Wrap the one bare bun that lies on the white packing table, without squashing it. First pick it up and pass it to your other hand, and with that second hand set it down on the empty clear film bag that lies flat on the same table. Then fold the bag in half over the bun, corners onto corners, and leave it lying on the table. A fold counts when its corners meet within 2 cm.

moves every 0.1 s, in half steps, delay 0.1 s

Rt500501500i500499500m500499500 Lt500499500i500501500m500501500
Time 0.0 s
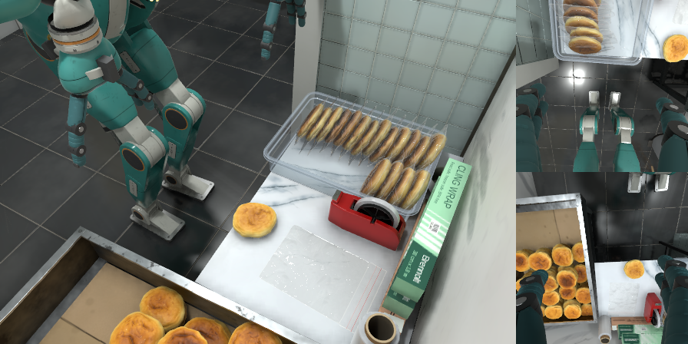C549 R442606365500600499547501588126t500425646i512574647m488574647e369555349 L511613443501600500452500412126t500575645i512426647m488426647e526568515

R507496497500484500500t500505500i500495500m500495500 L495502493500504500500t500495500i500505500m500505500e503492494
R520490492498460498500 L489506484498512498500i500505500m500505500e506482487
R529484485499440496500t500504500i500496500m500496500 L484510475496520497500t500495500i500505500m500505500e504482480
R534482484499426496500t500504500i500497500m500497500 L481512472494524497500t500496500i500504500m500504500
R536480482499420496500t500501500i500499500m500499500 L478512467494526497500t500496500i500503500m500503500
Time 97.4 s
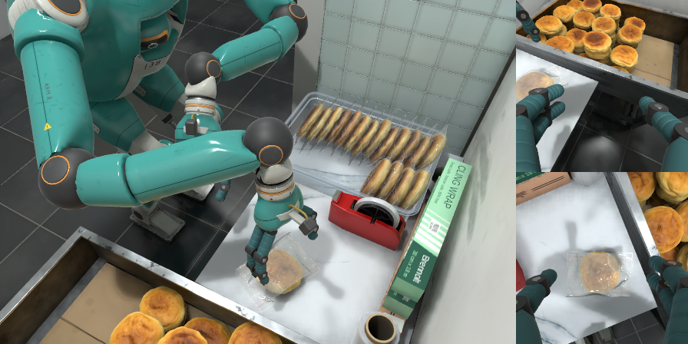C549 R510658339514597480424497435109t500436645i512563647m488563647e429615346 L467653371492564424401500511090t500554646i512447647m488447647e515625475

done
